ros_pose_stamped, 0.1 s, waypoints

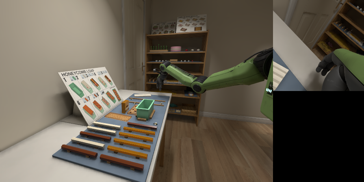R 596 -575 77, 3 1 -100, 39 -92 1, 66, tips 15 6 124, 24 87 125, 6 88 125, -10 40 66. Base. Camera 367 506 330, 37 -90 -25, -93 -38 -1
pose: {position: {x: 0.5964, y: -0.5747, z: 0.0770}, orientation: {x: 0.980, y: 0.197, z: 0.014, w: 0.000}}
gripper: {position: 0.0665}
thumb: {thumb_x: 0.0150, thumb_y: 0.0062, thumb_z: 0.1244}
index: {index_x: 0.0236, index_y: 0.0874, index_z: 0.1254}
middle: {middle_x: 0.0060, middle_y: 0.0880, middle_z: 0.1254}
ring: {ring_x: -0.0101, ring_y: 0.0403, ring_z: 0.0662}
base: {forward: 0.0000, left: 0.0000, turn_left: 0.000}

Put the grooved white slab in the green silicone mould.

pose: {position: {x: 0.6011, y: -0.5729, z: 0.0741}, orientation: {x: 0.980, y: 0.197, z: 0.010, w: 0.000}}
gripper: {position: 0.0659}
thumb: {thumb_x: 0.0151, thumb_y: 0.0071, thumb_z: 0.1244}
index: {index_x: 0.0234, index_y: 0.0875, index_z: 0.1256}
middle: {middle_x: 0.0060, middle_y: 0.0874, middle_z: 0.1253}
ring: {ring_x: -0.0101, ring_y: 0.0395, ring_z: 0.0673}
base: {forward: 0.0497, left: 0.0015, turn_left: 0.062}
